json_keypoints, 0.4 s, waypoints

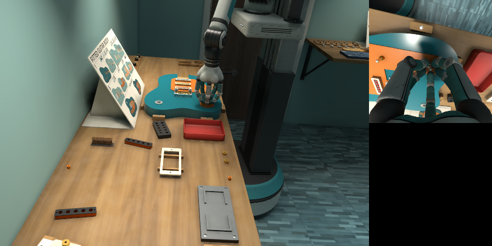R 362 481 63, 0 0 -100, 74 68 0, 19, tips 0 -18 147, 16 -5 146, 10 14 146, -10 14 147, -17 -6 146. Base. Camera 600 1634 600, -11 -87 -49, -99 9 7
{"arm": {"points": [361.8, 480.9, 182.9, 347.9, 467.9, 62.8, 376.7, 494.3, 63.0], "thumb": [0.0, -17.8, 146.7], "index": [16.2, -5.4, 146.5], "middle": [10.5, 14.2, 146.3], "ring": [-9.8, 14.0, 146.5], "little": [-17.1, -5.7, 146.1]}, "base": [0.0, 0.0, 0.000]}

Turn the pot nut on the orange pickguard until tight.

{"arm": {"points": [361.8, 481.1, 182.6, 362.3, 462.0, 62.5, 361.3, 500.9, 62.6], "thumb": [0.0, -17.9, 146.4], "index": [16.1, -5.3, 146.5], "middle": [10.5, 14.3, 146.3], "ring": [-10.0, 14.1, 146.5], "little": [-17.1, -5.8, 146.1]}, "base": [-0.2, 0.0, 0.000]}
